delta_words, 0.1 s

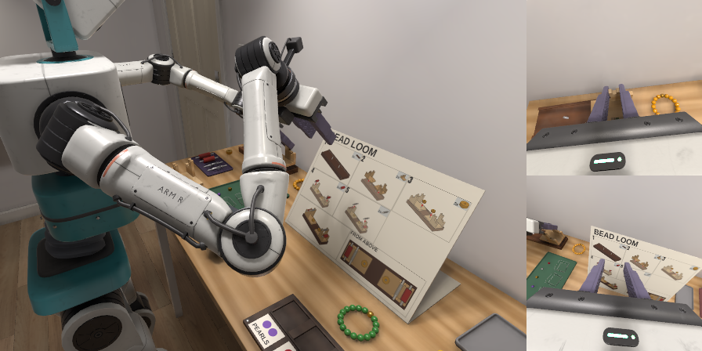R 122 271 697, 52 71 48, 68 0 -73, 46. L 82 479 1144, 59 72 37, 54 -1 -84, 23. Camera 586, -1 47 88, 100 2 0

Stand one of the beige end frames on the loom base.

R right 0 L down 2 close 12
